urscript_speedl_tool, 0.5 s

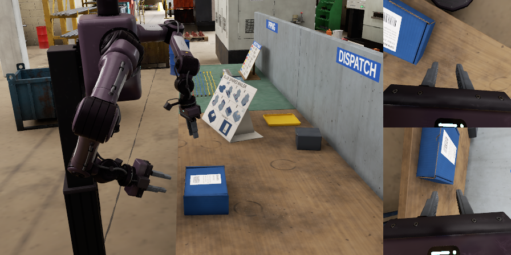R -111 607 1163, 80 44 41, 39 -90 20, 36. L -12 571 1522, 14 99 -1, -37 6 93, 36. Base. Camera 759, -1 34 94, 100 4 0

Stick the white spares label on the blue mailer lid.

speedl(in_tool([-0.002, 0.000, 0.001, 0.00, 0.00, 0.00]), a=5) # right
rq_move(171) # right
speedl(in_tool([-0.001, -0.002, -0.001, 0.00, 0.00, 0.00]), a=5) # left
rq_move(172) # left
set_base([0.000, 0.000, 0.000])
